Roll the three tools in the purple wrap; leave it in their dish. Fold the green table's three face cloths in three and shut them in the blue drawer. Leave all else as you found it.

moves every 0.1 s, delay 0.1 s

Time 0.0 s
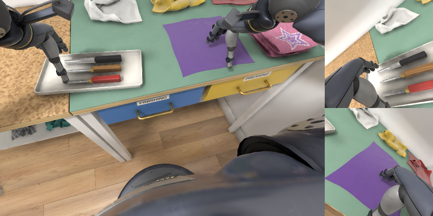C562 R546587340500600500465500594096t515488623i521606624m504606625r487607622l472604602e627561288 L436580320500600500535500406096t515512623i521394624m504394625r487393622l472396602e379557256 E480561

hold
E500489
E500464
E500434
E500413
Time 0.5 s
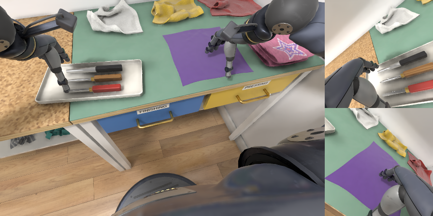C555 R545590338500600500465500594096t515488623i521606624m504606625r487607622l472604602e627564286 L436583318500600500535500406096t515512623i521394624m504394625r487393622l472396602e379560254 E480554

E500412
E500433
hold
hold
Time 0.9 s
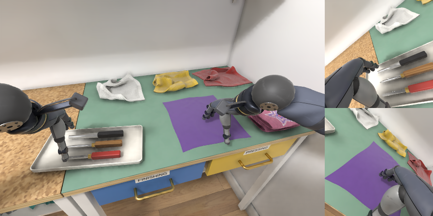C537 R545598336500600500465500594096t515488623i521606624m504606625r487607622l472604602e627572284 L435591316500600500535500406096t515512623i521394624m504394625r487393622l472396602e379568252 E480536

hold
hold
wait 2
L502500500t500499500i500501500m500501500r500501500
L509501502500504500500t500491501i500509501m500509500r500509500l500507504
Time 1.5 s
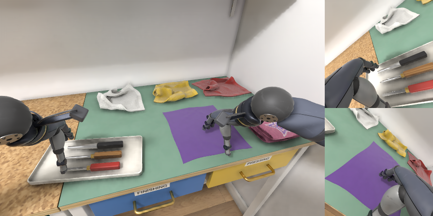C535 R545599336500600500465500594096t515488623i521606624m504606625r487607622l472604602e627573284 L435592316500600500535500406096t515512623i521394624m504394625r487393622l472396602e379569252 E480535

L518501504500507500500t500488501i500513501m500512500r500512500l500509505
L522502504500508500500t500485501i500513501m500512500r500512500l501509504
L522502504500508500500t500489500i500510500m500512500r500512500l501510504
L522502504500508500500t500491500i500504500m500503500r500507500l500505502
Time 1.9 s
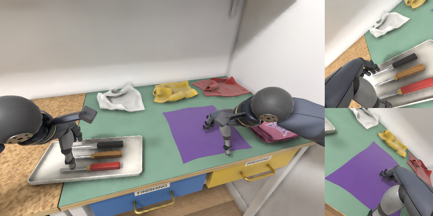C535 R545599336500600500465500594096t515488623i521606624m504606625r487607622l472604602e627573284 L442592317500600500527500404078t515499624i521408626m504406625r487405622l472405607e381569256 E480535

L522502505500508500500t500497500m500502500r500502500l500504501
L522502505500508500500t500492500i500503500m500502500r500501500
L520501504500508500500t501481499i500510500m500506500
L512501502500505500500t500498500i500501500m500501500
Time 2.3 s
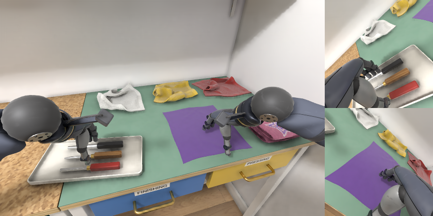C535 R545599336500600500465500594096t515488623i521606624m504606625r487607622l472604602e627573284 L453593320500600500514500401060t515488624i521414626m504412625r488412622l473414610e387570262 E480535

L504500500t500509500m500501500l499496499
Lm500499500
Ll499496499
L500502500l500499500
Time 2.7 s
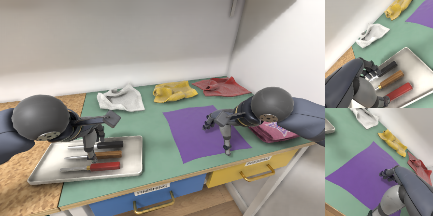C535 R545599336500600500465500594096t515488623i521606624m504606625r487607622l472604602e627573284 L455593320500600500511500401063t515492624i521414626m504414625r488413622l473411609e388570263 E480535

L500511500
L500519500
L499521500
L500518500
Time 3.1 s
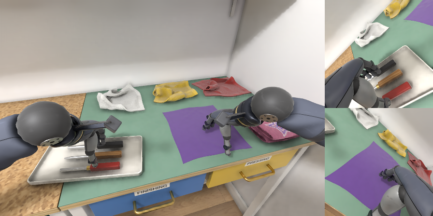C535 R545599336500600500465500594096t515488623i521606624m504606625r487607622l472604602e627573284 L455599320500600499511500401064t515493624i521414626m504414625r488413622l473411609e387574262 E480535

L500514500e497506496
L500510500e497502497
L500507500
L500505500
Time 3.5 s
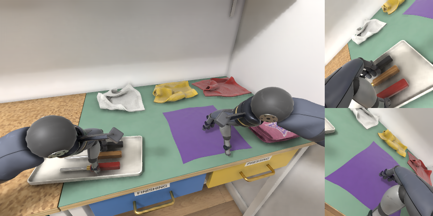C535 R545599336500600500465500594096t515488623i521606624m504606625r487607622l472604602e627573284 L455604320500600500511500401064t515493624i521414626m504414625r488413622l473411609e387576261 E480535

L500504500500500500500
hold
hold
Lt500496500i500503500m500504500r500504500l500503500
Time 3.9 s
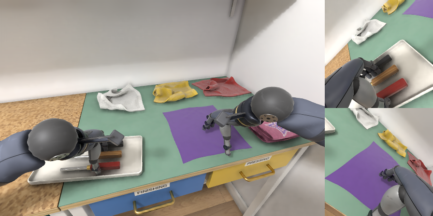C535 R545599336500600500465500594096t515488623i521606624m504606625r487607622l472604602e627573285 L455605320500600501511501401064t515493624i521414626m504414625r488413622l473411609e386576261 E480535

Lt500495500i500504500m500505500r500505500l500504500
Lt500495500i500504500r500505500l500504500
Lt500496500i500505500m500505500r500505500l500504500
L499501500t500496500i500505500m500505500r500505500l500504500
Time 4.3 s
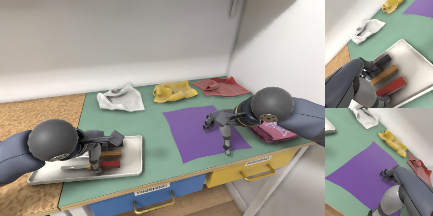C535 R545599336500600500465500594096t515488623i521606624m504606625r487607622l472604602e627573284 L455605320500600501511501401055t515488624i521418626m504419625r488418622l473416609e386576261 E480535

Lt500496500i500505500m500505500r500505500l500504500
Lt500496500i500505500m500505500r500505500l500504500
Lt499496500i500506500m500505500r500505500l500504500
Lt499496500i500506500m500505500r500505500l500504500
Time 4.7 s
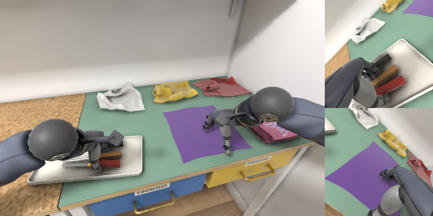C535 R545599336500600500465500594096t515488623i521606624m504606625r487607622l472604602e627573284 L455605320500600500511500401044t515484624i521425626m504425625r488425622l473421609e386576261 E480535

Lt500496500i500506500m500505500r500505500l500504500
Lt500495500i500506500m500505500r500505500l500504500
Lt500495500i500506500m500505500r500505500l500504500
Lt500499500i500502500m500499500r500506500l500505500
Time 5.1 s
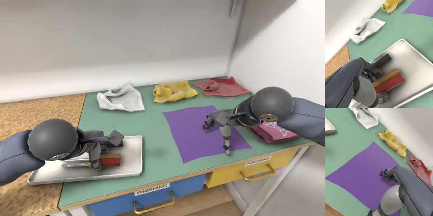C535 R545599336500600500465500594096t515488623i521606624m504606625r487607622l472604602e627573284 L455605320500600500511500401033t515480625i521432626m504432625r488432622l473427609e386576261 E480535

Lt501492499i500504499m500500499r500505500l500508500
Lt501482496i500508498m500503499r500502499l500506500
Lt502473492i500512496m500506498r500504499
Lt501474492i499513495
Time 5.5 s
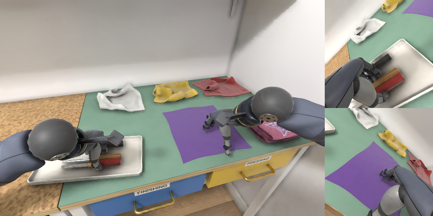C535 R545599336500600500465500594096t515488623i521606624m504606625r487607622l472604602e627573284 L455605320500600500511500401031t516478624i521432626m504432625r487433622l472435609e386576261 E480535

Lt501473492i499516495m500508498l500502500
Lt500474493i499517495
Lr501505498
hold
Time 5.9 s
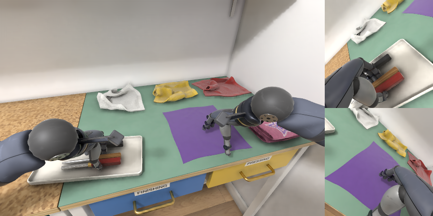C535 R545599336500600500465500594096t515488623i521606624m504606625r487607622l472604602e627573284 L455605320500600500511500401030t516478624i520433625m504433625r487434622l472436609e386576261 E480535

Lt500473492m501507498r501504499
Lr501503499
Li500515496
hold
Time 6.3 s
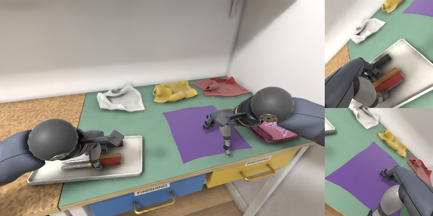C535 R545599336500600500465500594096t515488623i521606624m504606625r487607622l472604602e627573284 L455605320500600500511500401030t516478624i521433625m504433625r488434622l472436609e386576261 E480535

hold
hold
Lt499473492
hold
hold
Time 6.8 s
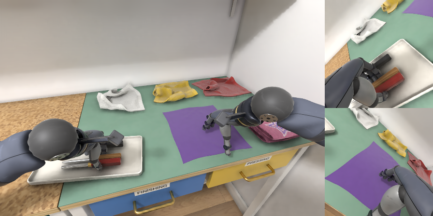C535 R545599336500600500465500594096t515488623i521606624m504606625r487607622l472604602e627573284 L455605320500600500511500401030t515478624i521433626m504433625r488433622l472436609e386576261 E480535

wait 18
Lm500507497
hold
hold
hold
hold
R500497500 L500497500r500504499
R500492500e500492500 L500492500e500492500
R500485500e500483499 L500485500e500485499
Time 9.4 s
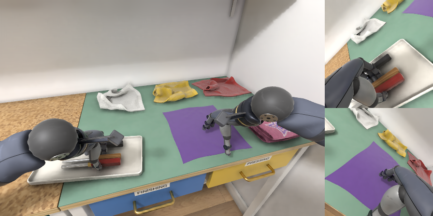C535 R545598336500600500465500594096t515488623i521606624m504606625r487607622l472604602e627573285 L455605320500600500511500401030t515478624i521433626m504433625r488433622l472436609e386576261 E480535

R500479499e500477499 L500479499e500479499
R500475499e500478501 L500475499e500476500
R500473500e498481503 L500473500e500475501
R500475500e498481503 L500474500e500477501
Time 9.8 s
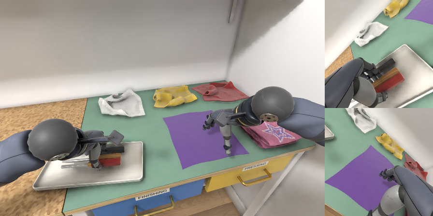C535 R545598336500600500465500594096t515488623i521606624m504606625r487607622l472604602e627573285 L455605320500600500511500401030t515478624i521433626m504433625r487433622l472436609e386576261 E480535

R500479500e499481501 L500479500e500480500
R500481500e500480500 L500480500e500480500
R499482500e500480500 L500481500e500481500
R500481500e500480500 L500481500e500481500
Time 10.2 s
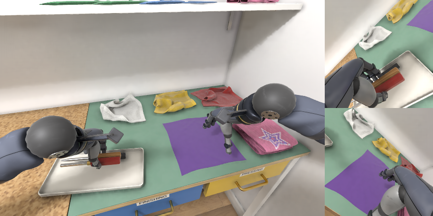C535 R545597336500600500465500594096t515488623i521606624m504606625r487607622l472604602e626572285 L455603320500600500511500401030t515478624i521433626m504433625r487433622l472436609e387574261 E480535

R500480500e500482500 L500481500e500481500
R500481500e500481500 L500481500e500481500
R500481499e500481500 L500481500e500481500
R500482500e500481500 L500482500e500482500
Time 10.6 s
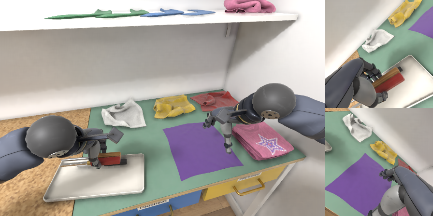C535 R545597336500600500465500594096t515488623i521606624m504606625r487607622l472604602e626573285 L455604320500600500511500401030t515478624i521433626m504433625r487433622l472436609e386575261 E480535

R500483500e500482500 L500482499e500482499
R500483500e501480499 L500482499e500482499
R500486499e502478497 L500485500e499483499
R500491500e501484498 L500492500e500489499
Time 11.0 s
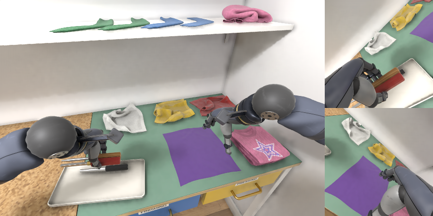C535 R545598336500600500465500594096t515488623i521606624m504606625r487607622l472604602e626573285 L455604320500600500511500401030t515478624i521433626m504433625r487433622l472436609e386576261 E480535

R500497500
hold
hold
hold
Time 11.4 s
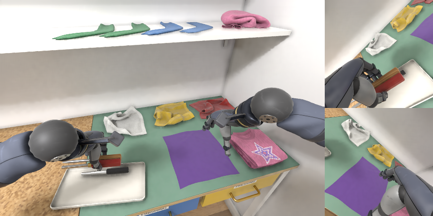C535 R545599336500600500465500594096t515488623i521606624m504606625r487607622l472604602e627572284 L455606320500600500511500401030t515478624i521433626m504433625r487433622l472436609e386577260 E480535

hold
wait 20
Lt499474492
hold
B500500498
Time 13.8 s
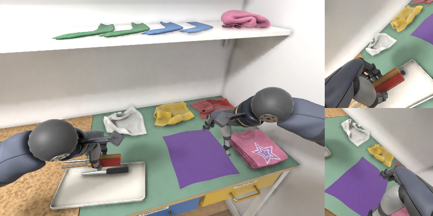C535 R545599336500600500465500594096t515488623i521606624m504606625r487607622l472604602e627572284 L455606320500600500511500401030t515478624i521433626m504433625r487433622l472436609e386577260 E480535

B500500496
B500500493
B500500490
B500500488
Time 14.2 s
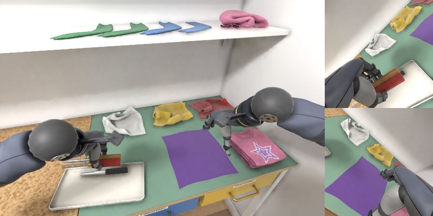C535 R545599336500600500465500594096t515488623i521606624m504606625r487607622l472604602e627572284 L455606320500600500511500401030t514478624i521433626m504432625r487433622l472436609e386577260 E480535

Lt500474493 B500500486
B500500485
B500500484
B500500484
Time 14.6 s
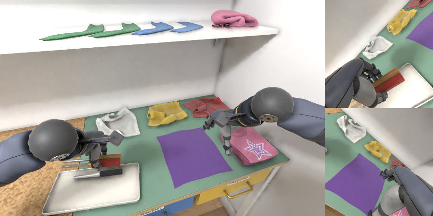C535 R545599336500600500465500594096t515488623i521606624m504606625r487607622l472604602e627572283 L455606320500600500511500401030t514478624i521433626m504433625r487433622l472436609e387577261 E480535

Lt501473492 B500500483
B500500483
B500500484
B500500485
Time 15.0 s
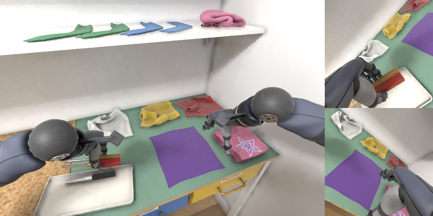C535 R545599336500600500465500594096t515488623i521606624m504606625r487607622l472604602e627572284 L455606320500600500511500401030t515478624i521433626m504433625r487433622l472436609e387577261 E480535

B500500486
B500500488
B500500490
B500500492
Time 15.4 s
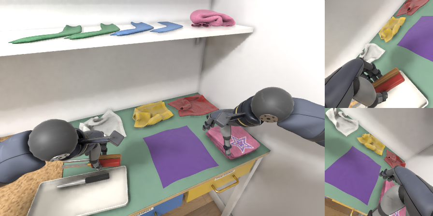C535 R545599336500600500465500594096t515488623i521606624m504606625r487607622l472604602e627572284 L455606320500600500511500401030t515478624i521433626m504433625r487433622l472436609e387577261 E480535

B500500494
hold
B500500499
B500500498
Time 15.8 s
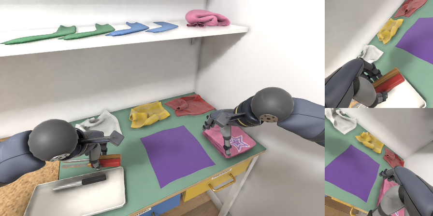C535 R545599336500600500465500594096t515488623i521606624m504606625r487607622l472604602e627572284 L455606320500600500511500401030t515478624i521433626m504433625r487433622l472436609e386577260 E480535

B500500496
B500500493
B500500490
B500500488
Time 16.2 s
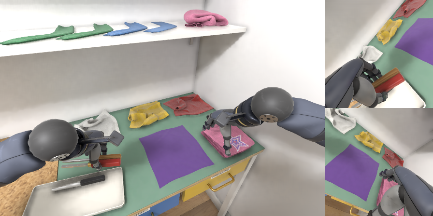C535 R545599336500600500465500594096t515488623i521606624m504606625r487607622l472604602e627572284 L455606320500600500511500401030t515478624i521433626m504433625r487433622l472436609e387577261 E480535

B500500487
B500500485
B500500484
B500500483
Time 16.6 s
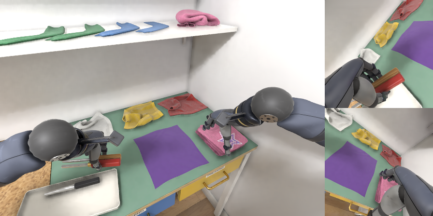C535 R545599336500600500465500594096t515488623i521606624m504606625r487607622l472604602e627572283 L455606320500600500511500401030t515478624i521433626m504433625r487433622l472436609e387577261 E480535

B500500483
Lt502473492 B500500483
B500500484
B500500485
